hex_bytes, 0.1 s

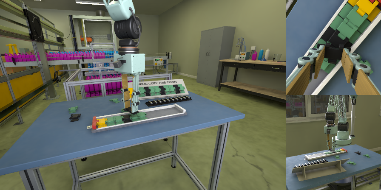R -65 246 599, -2 100 0, -74 -2 67, 41. Camera 324, -1 31 95, 100 3 0

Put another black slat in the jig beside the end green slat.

7017948278037FA979D3D
